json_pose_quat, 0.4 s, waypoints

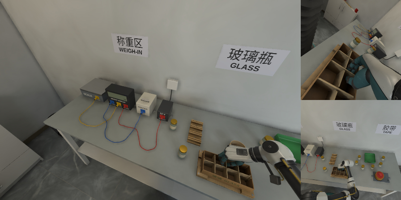R 385 -359 49, 5 9 -99, 32 94 10, 9, tips 15 34 124, 25 58 126, 7 58 125, -10 41 60, -21 38 54. Base. Camera 87 1 705, 76 6 -65, 7 -100 -1
{"arm": {"position": [0.385, -0.359, 0.049], "rotation": [0.019, 0.165, 0.985, 0.049], "gripper": 0.009, "thumb": [0.015, 0.034, 0.124], "index": [0.025, 0.058, 0.126], "middle": [0.007, 0.058, 0.125], "ring": [-0.010, 0.041, 0.060], "little": [-0.021, 0.038, 0.054]}, "base": [0.000, 0.000, 0.000]}

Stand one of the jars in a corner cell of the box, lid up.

{"arm": {"position": [0.398, -0.345, 0.113], "rotation": [0.017, 0.186, 0.981, 0.043], "gripper": 0.028, "thumb": [0.015, 0.026, 0.124], "index": [0.024, 0.069, 0.125], "middle": [0.007, 0.069, 0.125], "ring": [-0.010, 0.041, 0.064], "little": [-0.020, 0.038, 0.057]}}
